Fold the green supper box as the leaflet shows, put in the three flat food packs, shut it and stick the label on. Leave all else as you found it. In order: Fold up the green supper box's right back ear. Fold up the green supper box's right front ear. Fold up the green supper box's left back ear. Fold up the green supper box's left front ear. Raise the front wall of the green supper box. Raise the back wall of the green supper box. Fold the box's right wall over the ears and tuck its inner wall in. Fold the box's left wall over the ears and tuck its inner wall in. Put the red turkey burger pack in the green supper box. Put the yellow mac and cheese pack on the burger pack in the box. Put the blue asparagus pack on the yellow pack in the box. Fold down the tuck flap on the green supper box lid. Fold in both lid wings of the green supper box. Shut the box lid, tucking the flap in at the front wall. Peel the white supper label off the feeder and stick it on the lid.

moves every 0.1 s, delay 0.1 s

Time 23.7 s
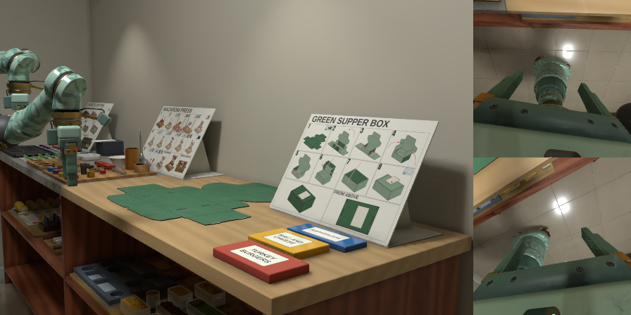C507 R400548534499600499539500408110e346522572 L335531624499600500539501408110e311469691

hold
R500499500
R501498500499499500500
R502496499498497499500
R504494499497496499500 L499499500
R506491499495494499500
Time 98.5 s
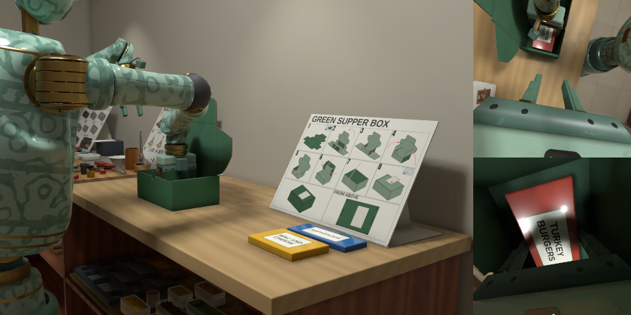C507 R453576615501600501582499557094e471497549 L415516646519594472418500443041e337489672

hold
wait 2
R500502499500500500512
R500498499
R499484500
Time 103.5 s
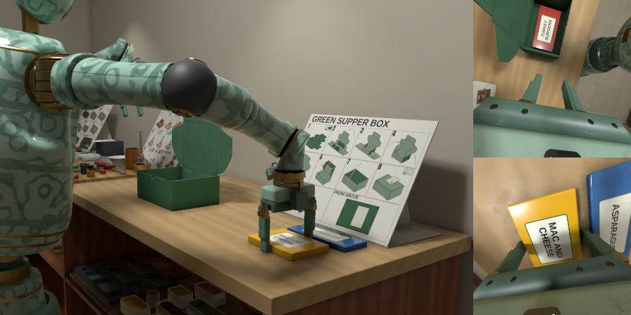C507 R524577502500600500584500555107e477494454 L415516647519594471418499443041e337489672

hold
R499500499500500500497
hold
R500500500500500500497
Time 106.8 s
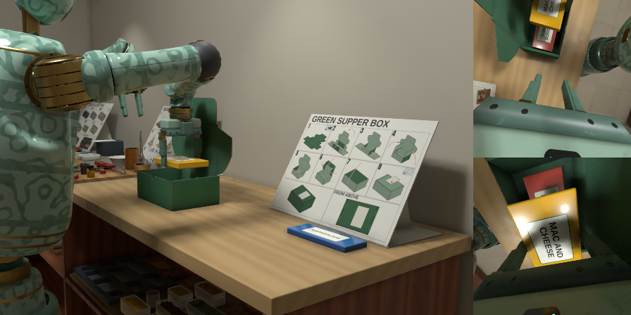C507 R457549609500600500582500557100e477478539 L415516647519594471418499443041e338489672

R491509516
R496505508
hold
hold
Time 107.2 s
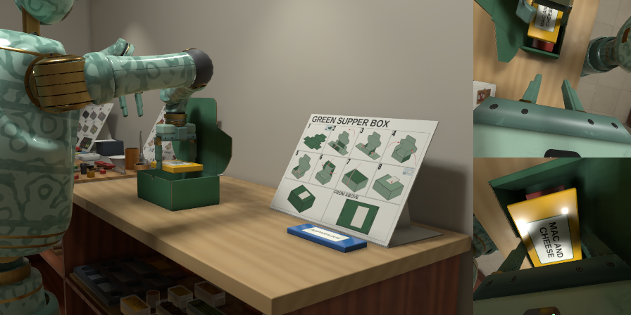C507 R453553615500600500582500557100e472482547 L415516647519594471418499443041e338489672

hold
hold
R500514499e499506503
R500530499
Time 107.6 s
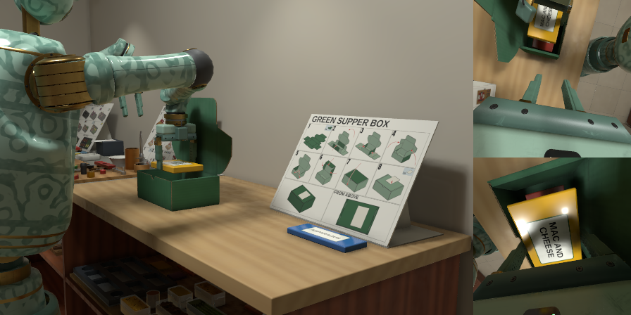C507 R453553615500600501582499557100e472482547 L415516647519594471418499443041e338489672

R500536500500499500500
R500533500
R500526499
R500517499
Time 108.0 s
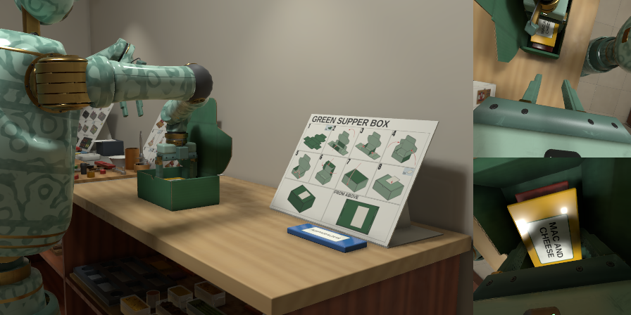C507 R453569615500600500582500558100e472491548 L415516647519594471418499443041e337489672

R500507500
hold
hold
R499498499500500500510
R499494499
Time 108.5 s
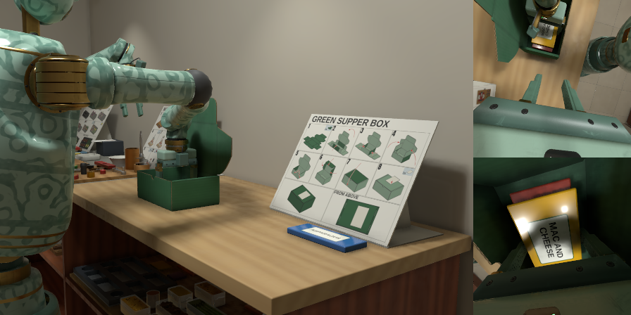C507 R453572615500600500582500558100e472494549 L415516647519594471418499443041e338489672

R500482499
R501469497
R505459489
R511456478
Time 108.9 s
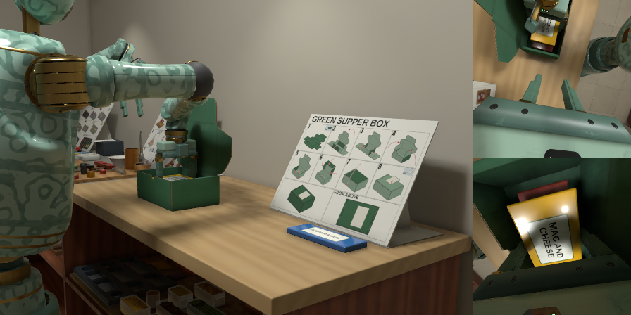C507 R454563614500600501582499558100e473489547 L415516647519594471418499443041e337489672

R518466466e520471465
R525480457
R528490452
R529494450
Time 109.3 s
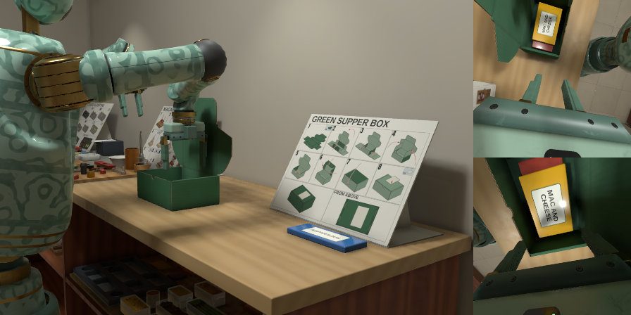C507 R462550599500600501582499558110e480478533 L415516647519594471418499443041e337489672

R530496450
R531497450
R534498452
R537499455
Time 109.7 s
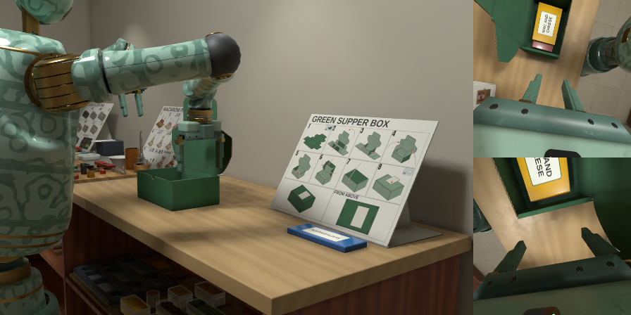C507 R475548578500600501582499558110e488477511 L415516647519594471418499443041e337489672

R540501459
R543502462
R545503464
R545503465
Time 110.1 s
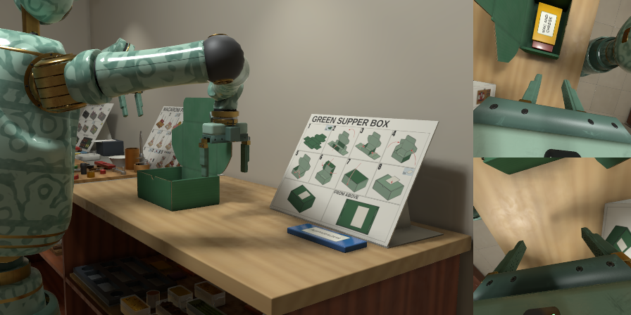C507 R493549561500600501582500558110e489480491 L415516647519594471418499443041e337489672

R545504465
R545503466500499499500e496506477
R545503466e496505481
R546503466e497504487
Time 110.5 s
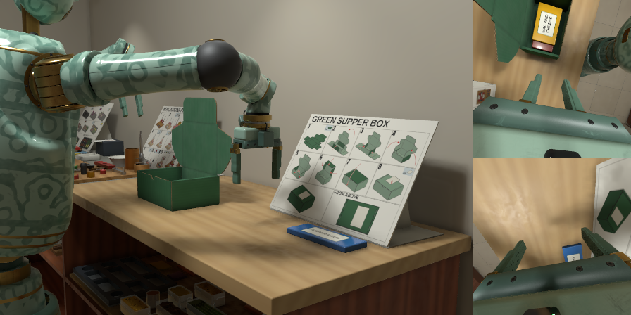C507 R513550546500600501581500558110e488484479 L415516647519594471418499443041e337489672

R546503466
R545503467
R544506467
R543509468
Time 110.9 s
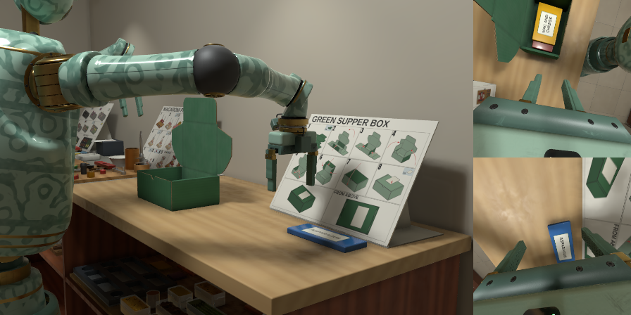C507 R532552530500600500581500558110e487486475 L415516647519594471418499443041e337489672

R536515472
R527520477
R517520485
R509517491
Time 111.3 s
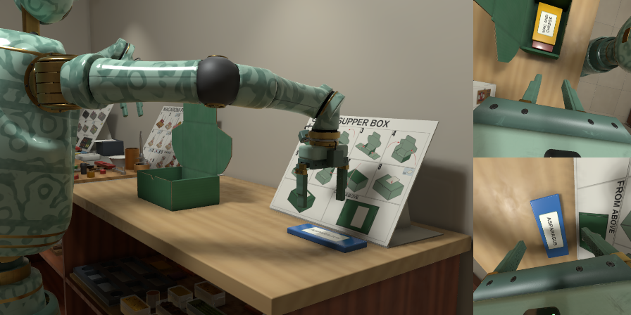C507 R545558519500600500581500558110e488491477 L415516647519594471418499443041e337489672

R503509496
R501502499
hold
hold
hold
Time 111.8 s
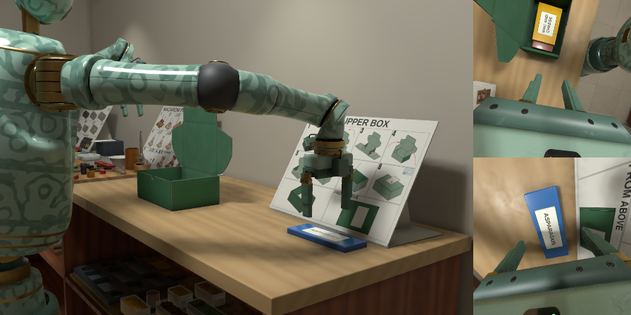C507 R548563517500600500581500558110e488494478 L415516647519594471418499443041e337489672

R499510498501500500472
R498520496
R498526496500501500500
R499526498e501508505
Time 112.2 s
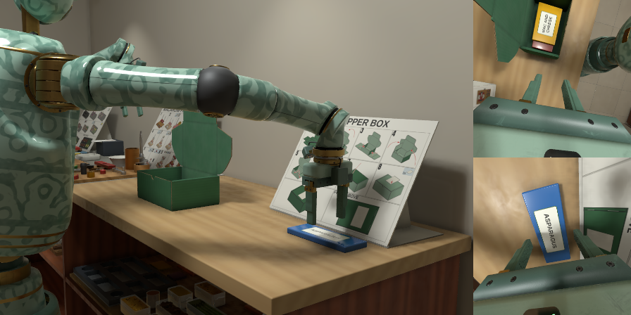C507 R547569516500600501581500558082e488496478 L415516647519594471418499443041e337489672

R500521500
R500514500
R499508500
hold
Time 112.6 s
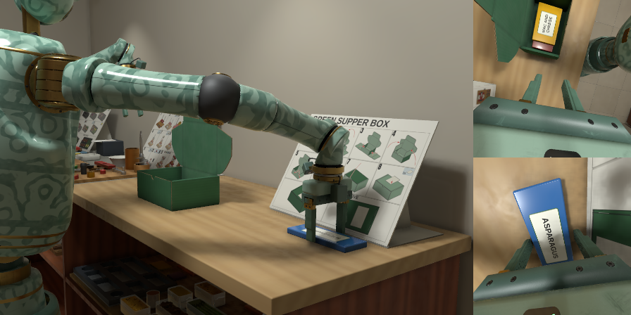C507 R547577516500600500582500558082e488499480 L415516647519594471418499443041e338489672

hold
hold
R500499499500500500497
hold
R500499500500500500497
